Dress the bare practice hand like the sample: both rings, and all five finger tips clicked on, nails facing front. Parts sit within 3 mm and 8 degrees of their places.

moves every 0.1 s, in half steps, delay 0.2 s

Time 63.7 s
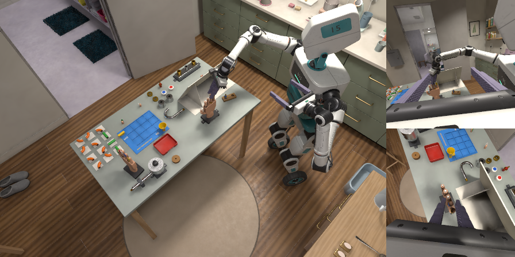C556 R501825536460591491478500598031e570766603 L591762490447511584584502553128e640825411

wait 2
R500482500
R500462500500500500503
R500436511
R496420529500500500504
R490420559500498500500
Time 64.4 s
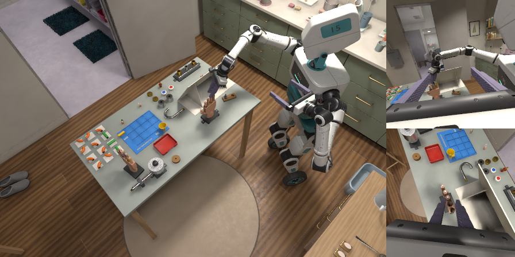C556 R500822536460591491478500598031e571765603 L590762490447511584584502553128e640825411

R486434584499496498500
R483452604499496498500
R482466615500496500504
R483480621500494500500
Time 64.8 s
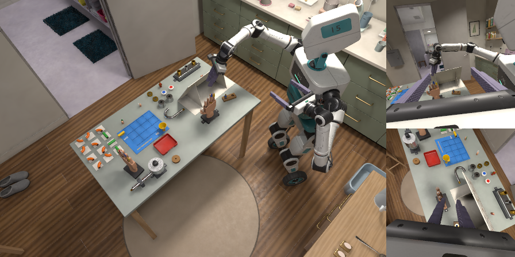C556 R499806547461591491477500597035e574760609 L591762490447511584585502553128e640825411

R481488622500494500500
R479496623500496500500
R479500623502496499503
R481506622502494499500e521512546
